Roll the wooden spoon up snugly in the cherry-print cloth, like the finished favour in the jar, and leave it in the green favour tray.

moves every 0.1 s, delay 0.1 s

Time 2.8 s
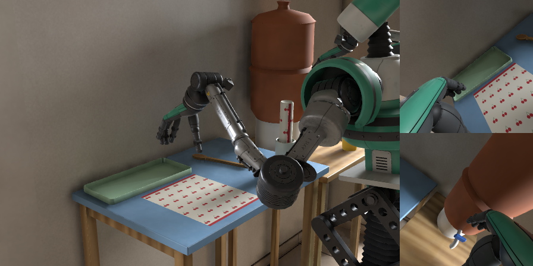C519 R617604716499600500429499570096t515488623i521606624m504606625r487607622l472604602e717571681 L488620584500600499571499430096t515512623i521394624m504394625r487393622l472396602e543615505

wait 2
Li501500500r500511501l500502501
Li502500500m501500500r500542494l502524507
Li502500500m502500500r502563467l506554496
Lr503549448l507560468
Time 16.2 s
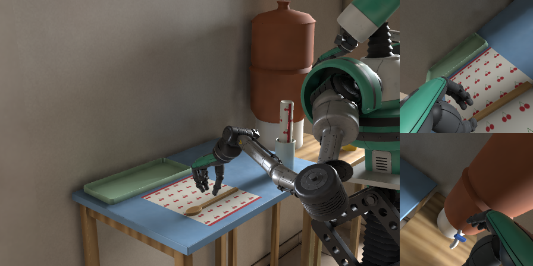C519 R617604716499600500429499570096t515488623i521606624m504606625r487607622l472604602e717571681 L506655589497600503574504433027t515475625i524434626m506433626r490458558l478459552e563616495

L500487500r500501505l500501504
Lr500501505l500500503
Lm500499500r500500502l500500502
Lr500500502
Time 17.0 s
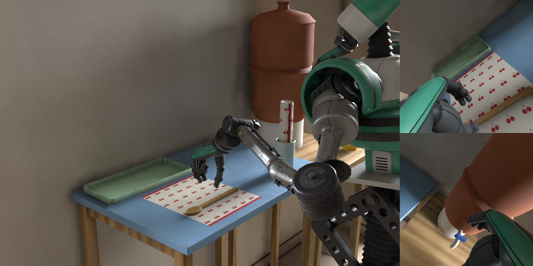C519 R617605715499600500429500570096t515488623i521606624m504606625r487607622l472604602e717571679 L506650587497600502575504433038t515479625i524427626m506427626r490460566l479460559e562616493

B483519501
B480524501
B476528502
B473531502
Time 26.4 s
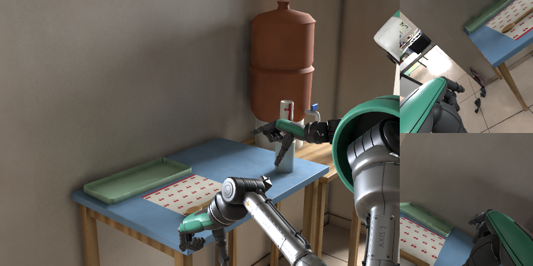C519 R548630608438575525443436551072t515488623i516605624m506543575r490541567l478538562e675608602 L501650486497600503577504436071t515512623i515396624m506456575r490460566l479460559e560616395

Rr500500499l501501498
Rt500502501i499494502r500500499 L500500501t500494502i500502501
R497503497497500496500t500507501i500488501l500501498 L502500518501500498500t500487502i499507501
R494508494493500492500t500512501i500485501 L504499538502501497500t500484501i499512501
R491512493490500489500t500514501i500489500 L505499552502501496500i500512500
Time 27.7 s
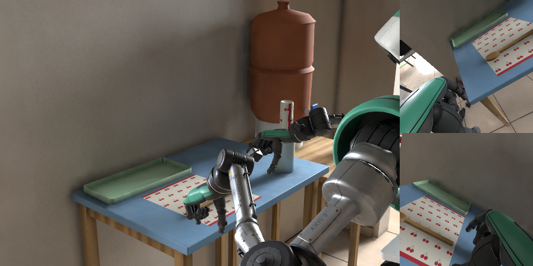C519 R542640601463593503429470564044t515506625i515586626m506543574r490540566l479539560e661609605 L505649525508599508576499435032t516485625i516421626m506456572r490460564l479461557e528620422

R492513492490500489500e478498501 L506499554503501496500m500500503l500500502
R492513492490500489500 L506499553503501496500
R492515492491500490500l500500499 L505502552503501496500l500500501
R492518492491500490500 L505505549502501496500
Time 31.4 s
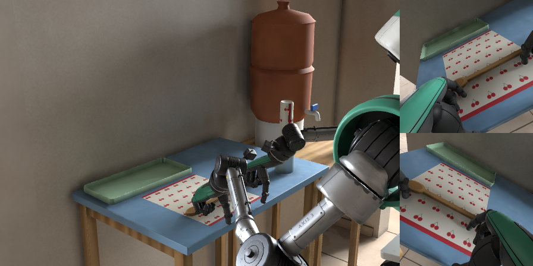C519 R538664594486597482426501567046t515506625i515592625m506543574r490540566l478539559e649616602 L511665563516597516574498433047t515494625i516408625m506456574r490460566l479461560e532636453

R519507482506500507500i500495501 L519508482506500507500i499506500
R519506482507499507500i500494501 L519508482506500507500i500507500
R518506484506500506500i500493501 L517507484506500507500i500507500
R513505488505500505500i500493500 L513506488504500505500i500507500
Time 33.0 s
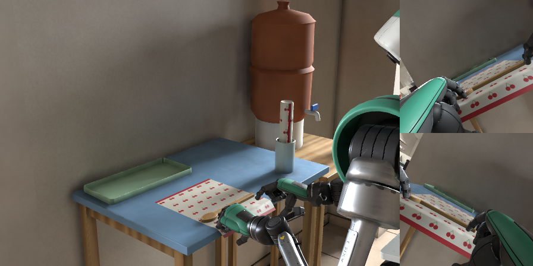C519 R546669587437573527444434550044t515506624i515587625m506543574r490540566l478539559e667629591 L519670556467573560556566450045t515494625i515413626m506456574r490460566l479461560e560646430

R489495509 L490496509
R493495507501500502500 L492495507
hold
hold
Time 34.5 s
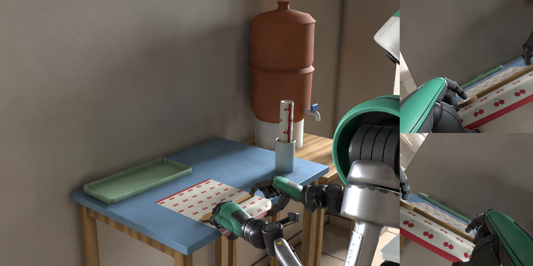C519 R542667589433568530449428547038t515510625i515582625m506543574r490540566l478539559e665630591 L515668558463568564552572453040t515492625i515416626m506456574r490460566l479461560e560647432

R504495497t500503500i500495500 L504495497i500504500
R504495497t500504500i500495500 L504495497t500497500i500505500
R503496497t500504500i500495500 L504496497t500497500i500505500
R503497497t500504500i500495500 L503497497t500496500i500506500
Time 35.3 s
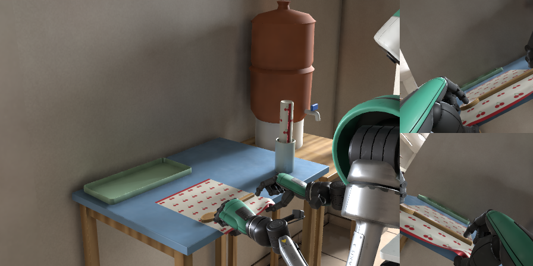C519 R545663587433567530449428547021t515520625i516569625m506543574r490540566l478539559e668629591 L518665556463568564552572453025t515483625i515430626m506456574r490460566l479461560e560646429

R503501497t500505500i500495500 L503501498t500495500i500506500
R503501497t500505500i500495500 L503501498t500494500i500507500
R503501497t500505500i500495500 L503500497t500495500i500507500
R503501498t499505500i500495500 L503501497t500494500i501507500
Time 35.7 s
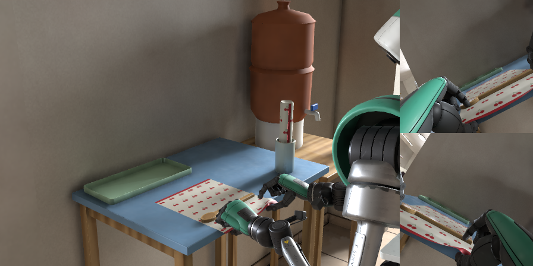C519 R546664586433567530449428547012t515526625i516563626m506543574r490540566l478539559e669629591 L519665555463568564552572453015t515477625i515438626m506456574r490460566l479461560e562646428

R503501498t499505500i500495500 L502501497t500494500i501507500
R503501497t500505500i501494500 L502502498t500494500i501507500
R502502497t500505500i500494500 L503502498t500494499i501507499
R502502498t500506500i501494500 L503502498t500494500
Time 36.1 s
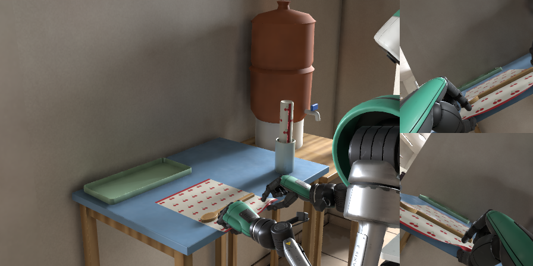C519 R547664585433568530449428547003t515532625i516556626m506543574r490540566l478539559e669629591 L520666554463568563552572453004t515470625i516446626m506456574r490460566l479461560e563646427

R502502499t500505500 L502501498t500495500
Rt500506500 Lt500495500
R501500499t500506500i501495499 Lt500494500i500503499
Rt500506500 Lt500494500
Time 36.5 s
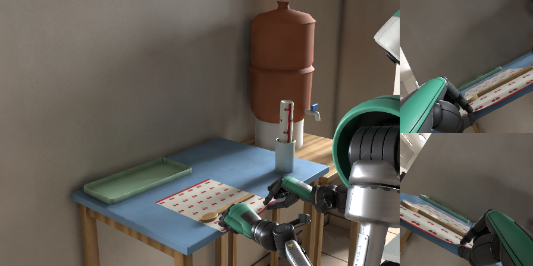C519 R548665585433567530449428547000t515537625i517552626m506543574r490540566l478539559e670629590 L520666553463568564552572453000t515464625i517449625m506456574r490460566l479461560e564646427

Rt500508499 Lt500494500
Rt500507498i500496499r500500499 Lt500492499
Rt501510496i501492497m500500498r500500497l501500498 Lt501492499
Rm500500497 Lt501494498i501504499
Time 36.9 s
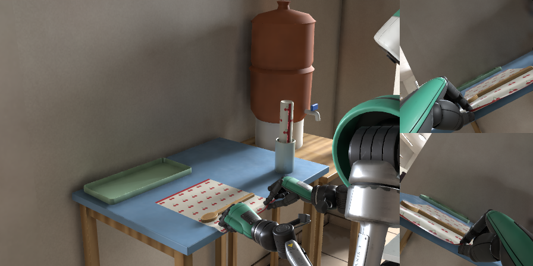C519 R548665584433568530449428547000t515539626i517552626m506543574r490540566l478539559e670629590 L520666553463568564552572453000t514461626i516448626m506456574r490460566l479461560e564646427

Rt501510497m500500497r500500497l501500497 Lt501491497i501508498m500500497r500500498l500500498
Rm500500497r500500497 Lr500500497l501500497
R498495502497500496500m500500497r500500497l500500498 L498494502497500497500i501508497m500500497r500500497
R496488504492500490500m500500497l500501498e495488512 L496486504492500491500m500500497r500500497l501499497
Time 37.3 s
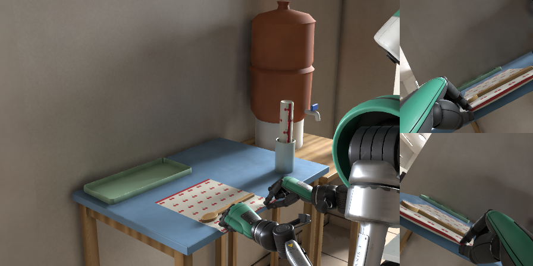C519 R548665584433568530448428547000t514539625i517551625m506543570r490540562l479539556e670629591 L520666553464568563552571453000t514460625i516448626m506456572r490460563l479461557e562646427

R493484507488500486500r500501498e491483516 L494482506488500487500m500500497r500500497
R491485508486500485500m500501498l500501499e488483516 L492484508486500485500m500500497r500499498l500499498
R490486509486501485500e485484515 L491486509486500485500m500500497r500499498l500499498
R491487510486500485500r500501499l500500499 L490487510486500484500
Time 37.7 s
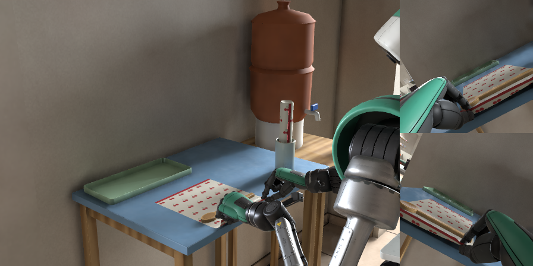C519 R546660586445581519438445556000t513540625i517551625m506544567r490541560l479540554e667624596 L518661555475581553562556445000t514460625i516447626m506456568r490460561l479460555e548642430

R489489511486500484500 L489490510486501484500r500499499
R488493512486500484500 L488492512486501484500
R486496512486500485500 L487495513487500484500
R486498514486500485500 L486496513487500484500
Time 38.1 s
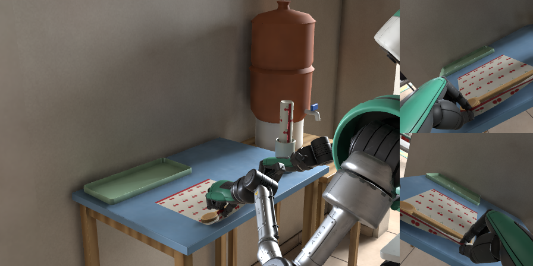C519 R542657590466594500428474565000t513540625i517551625m506544566r490542559l478540553e656617601 L514658559496594533571526435000t514460625i516447626m506456566r490458559l479459553e534637444

R485499514486500485500 L485498514486500485500
R484501515487500484500 L484500515486500485500
R483504516487500484500 L483503516487500485500
R482507517486500485500 L481506517487500485500
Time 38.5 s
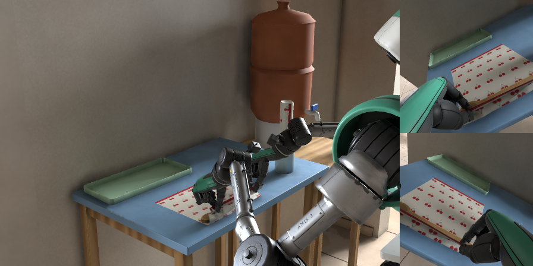C519 R537657595484597484426499567000t513540625i517551625m506544566r490542559l478540553e647614602 L509658564515598517574500433000t514460625i516447626m506456566r490458559l479459553e529634456

R481509518486501485500 L481509517487500485500
R481509519487501485500 L484511516487500485500
R486507513491500489500 L489508511490500489500
R493503506496500495500 L495504504495500495500
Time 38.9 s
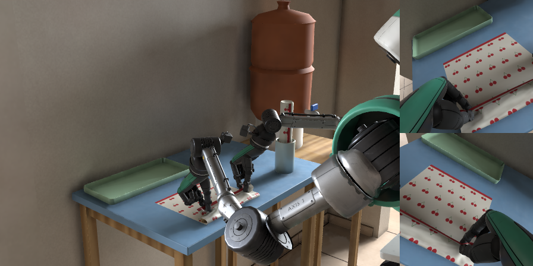C519 R530660601505593464429529564000t513540625i517551625m506544566r490542559l478540553e630611600 L503661570536593498571472435000t514460625i516447626m506456566r490458559l479459553e526628474

hold
L501499499
R501500500
hold
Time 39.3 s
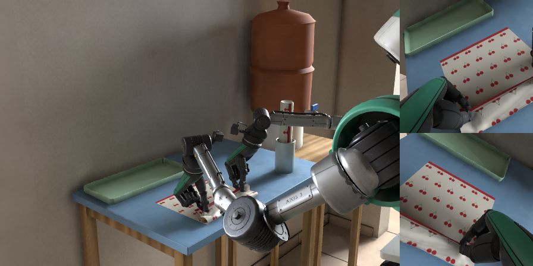C519 R528661602510592461430534563000t513540625i517551625m506544566r490542559l478540553e626610598 L502662570540591494569466437000t514460625i516447626m506456566r490458559l479459553e526626478

hold
hold
R501500500
hold
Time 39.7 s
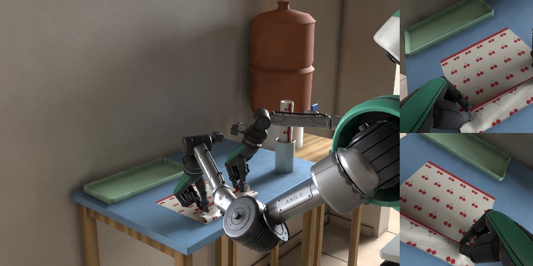C519 R528661602510592461430534563000t513540625i517551625m506544566r490542559l478540553e626610598 L502662571540592494569466437000t514460625i516447626m506456566r490458559l479459553e526626478

hold
R500500501500500501500 L499500500501500501500
R499502501503500504500t503507498i501494498m500500501l500500501 L498500501504500504500t501493497i501506498m500500501l500500501
R499503501508500508500t502500499i499501500m500499504r500500502l501499502 L496501503507500508500t501499499i500500499m500500504r500500502
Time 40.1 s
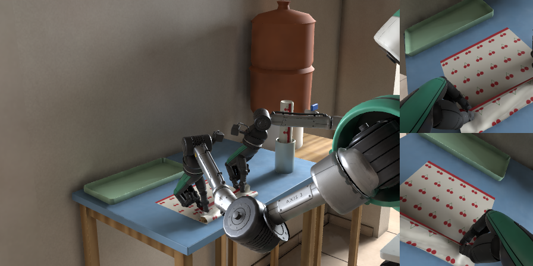C519 R528661602509592461430534563000t513540625i517551625m506544566r490542559l478540553e626610598 L501662571539592495570466437000t514460625i516447626m506456566r490458559l479459553e526626478

R498504502511500512500t502494499i498508500m500499507r500500504l501498503e519505505 L494502505510499511500t501506499i499493500m500500506r500500504l500500503
R496504503512500514500t502493499i498510500m500500506r500499503l500499505e519505505 L493502506511499513500t501507499i499491500m500500506r500501503l500502505
R494502505512500514500t502493500i499510500m500500504l500500504 L493502506511500512500t500507500i499492500m500501503
R493501505510500511500t500496500i499505500r499500502 L494503506510500511500t500504500m500500502r499500502
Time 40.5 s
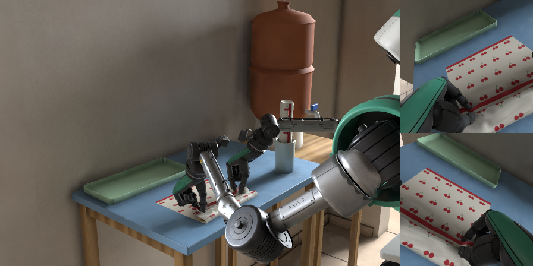C519 R526663604493597476426511567002t515534624i516559625m506544573r490541563l479539558e634613600 L498663574524597508574488434002t515465624i516441625m506456573r490459563l478461558e527630471

R491500507506500507500t500499500 L493504506507500508500t500503500i500499500r500500502l501500501
R490499508502500502500r500500502 L492502507r500500502
R490494509497500496500r500500502 L491495508498500497500r500500502
R492489509493500493500 L492489508494500492500t500499500r500501501
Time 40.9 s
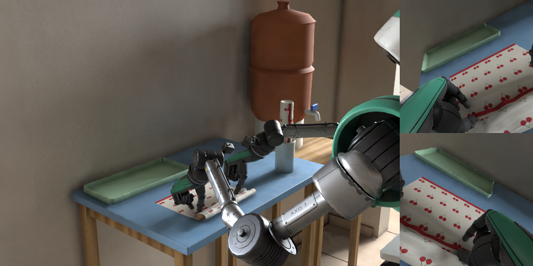C519 R523663607485597483426500567005t515532624i515562625m506543574r490541564l479539559e634614600 L495664576515598516574499433006t515469624i516439625m506456574r490459565l479461559e528631470

R494489505494500494500r500499501 L495489505495500494500
hold
L501499499499500500500
hold
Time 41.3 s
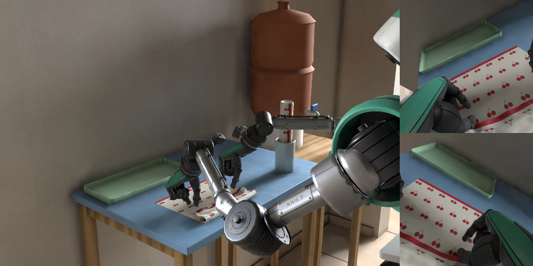C519 R520660609493597476426511567005t515532624i515562625m506543574r490540566l479539559e628611599 L493661578522597510574490433005t515468624i516439625m506456574r490460566l479461559e526627476

hold
hold
hold
R500499499
R501498499
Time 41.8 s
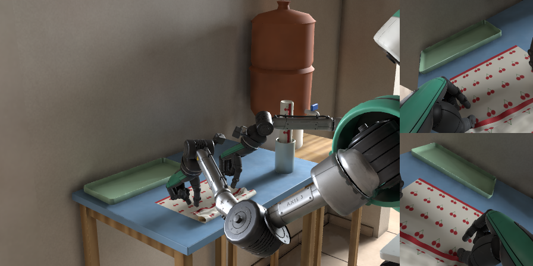C519 R520660609493597477426510567005t515532624i515562625m506543574r490540566l479539559e628611599 L493661578522597510574490433005t515468624i516439625m506456574r490460566l479461559e526627476

hold
R500499500
hold
hold
R504494495495500495500t500494500i500506500 L507494495496500495500t499506500i499494500
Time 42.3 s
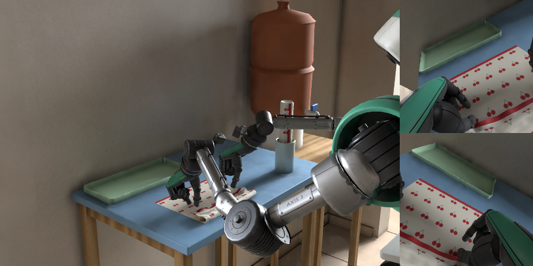C519 R521660609492597477426510567005t515532624i515562625m506543574r490540566l479539559e628611599 L493661578522597510574490433005t515468624i516439625m506456574r490460566l479461559e526627476

R510489488491500490500t500488500i500512500 L516488489491500490500t499512500i499488500
R521488477489500489500t500484500i500516500 L523486483489500488500t500516500i500484500
R530493470490500489500t500483500i499517500 L525491480490500488500t500518500i500483500
R527498476491500490500t500488500e510498505 L520496482491501490500t500518500i500483500
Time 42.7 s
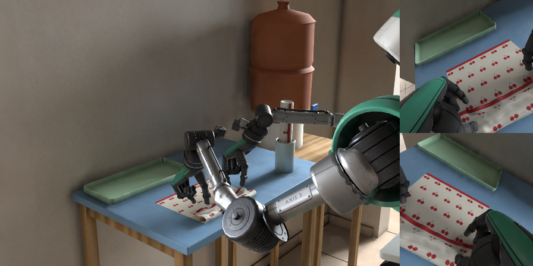C519 R527656602504594466428527565026t515519624i515576625m506543574r490540566l479539559e627609600 L500657573534594499572474436026t515481624i515425625m506456574r490460566l479461559e525626477

R517502485492500491500i500506500 L514501487492501492500i500488500
R508507493 L507507493495500494500
R504510496 L504510496498500497500
R504509497 L503508497
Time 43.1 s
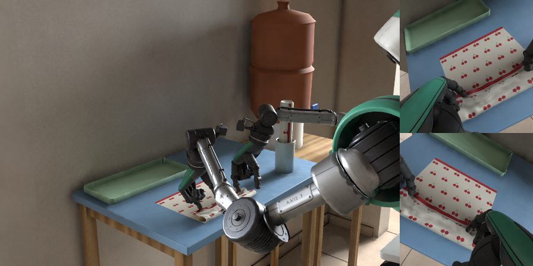C519 R533658596513590458432539562039t515510624i515584625m506543574r490540566l479539559e630609601 L506658568543590492568461438048t515496624i515410625m506456574r490460566l479461559e526626477

R504506497 L504504497
R507503494 L508502494
R510501491 L511501490e499504487
R513500488502500502500 L514501487502500502500
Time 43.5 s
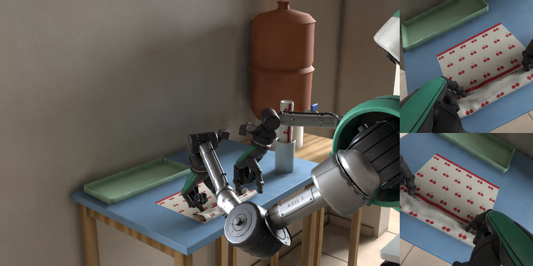C519 R536660594513590458432539562039t515509624i515584625m506543574r490540566l479539559e632610601 L508660566543590491568461438049t515497624i515410625m506456574r490460566l479461559e526628475

R514501487504500504500 L515501486504500505500
R514503487507500508500 L515503486507500508500
R514504487510500511500 L514504486509500511500
R513505488512499513500 L513506487512500513500
